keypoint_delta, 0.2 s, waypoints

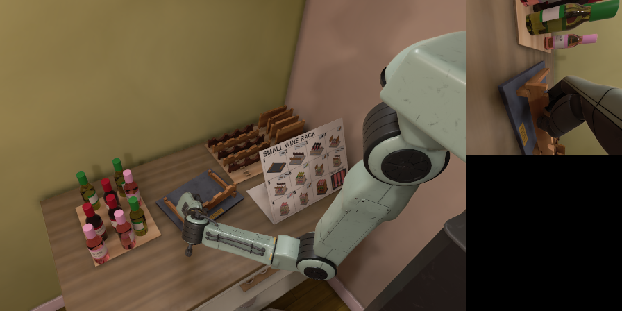R -62 948 684, 47 68 57, -78 2 62, 6, tips 19 43 148, 30 69 149, 8 67 150, -13 52 68. Base. Camera 1012, 4 70 72, 100 -6 0

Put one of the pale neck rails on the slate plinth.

R500510500495500504505500496t498521492i500492497m499488494r500499500
